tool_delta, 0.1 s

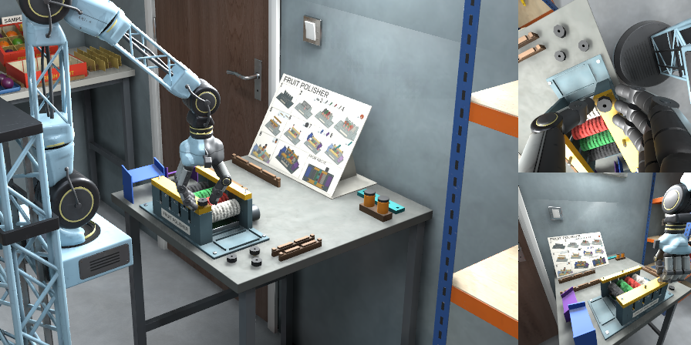R -151 963 2045, -1 100 0, -98 -1 -18, 34, tips 0 -30 176, 30 26 178, 0 27 178, -30 26 178. Base. Camera 1104, 0 40 92, 100 0 0

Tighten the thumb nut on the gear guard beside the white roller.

R500500500500500500499t500500500i500500500m500500500r500500500 B500500500
